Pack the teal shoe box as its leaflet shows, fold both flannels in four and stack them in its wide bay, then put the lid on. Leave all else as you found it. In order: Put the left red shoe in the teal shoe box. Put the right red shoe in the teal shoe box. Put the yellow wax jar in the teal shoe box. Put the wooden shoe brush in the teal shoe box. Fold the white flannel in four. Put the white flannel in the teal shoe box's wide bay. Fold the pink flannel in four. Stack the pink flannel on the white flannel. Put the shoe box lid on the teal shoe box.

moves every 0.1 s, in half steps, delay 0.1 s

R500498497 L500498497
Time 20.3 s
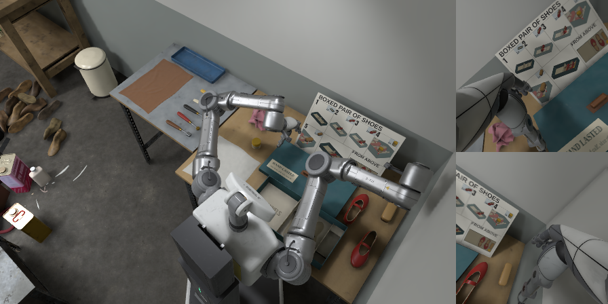C557 R648792401500600500573500568104t509490633i525612635m507613635r489613631e575793418 L553831481500600500427500432104t509510633i525388635m507387635r489387631e467805511

R500494497 L500494497
R500484497e503488500 L500482497e502488501
R498470496e502472501 L500468497e502470501
R498456496e502458501 L498454496e500456500
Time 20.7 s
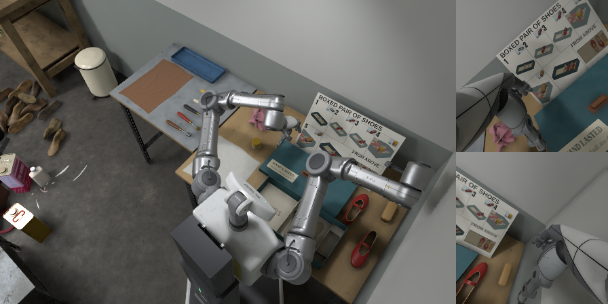C557 R648789401500600500573500568104t509490633i525612635m507613635r489613631e575789418 L553828481500600500427500432104t509510633i525388635m507387635r489387631e467802511

R498446496e501452498 L498446496e503452500
R500442497e503448497 L500440497e504452498
R501450496e503454497 L500448497e503456500
R501458496e503462500 L500458497e503462500
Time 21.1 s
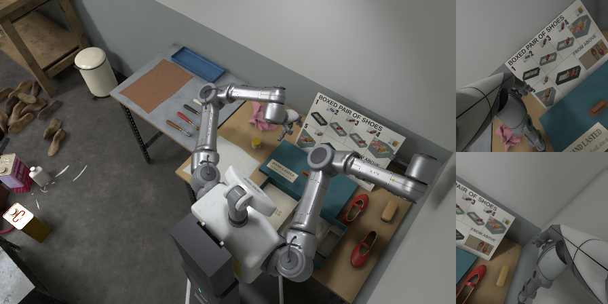C557 R647778401500600500573500568104t509490633i525612635m507613635r489613631e575779418 L553816481500600500427500432104t509510633i525388635m507387635r489387631e467791511

R500458497e503462500 L500458497e502462501
R500454497e503460500 L500454497e503460500
R498458496e502462501 L500458497e502462501
R498460496e502462501 L500458497e502462501
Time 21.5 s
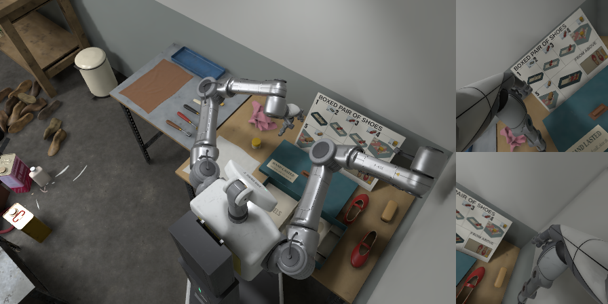C557 R648769401500600500573500568104t509490633i525612635m507613635r489613631e575772418 L553808481500600500427500432104t509510633i525388635m507387635r489387631e467784511

R500466497e500466503 L500464497e499464502
R500478497e500478503 L500478497e499476502
hold
R500498497 L500496497
